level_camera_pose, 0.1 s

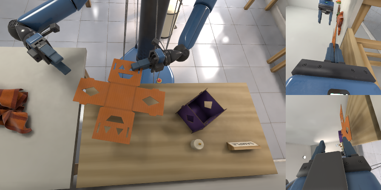R -241 462 295, 77 0 -63, 0 100 0, 60. L 9 536 346, -92 -2 -39, 0 100 -4, 6. Base. Camera 620, 7 92 38, 100 -8 0
R440616324577500437500600500060 L502634336408498461500600496006 B500500500

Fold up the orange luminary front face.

L502634336408498461499600496001 B500501500
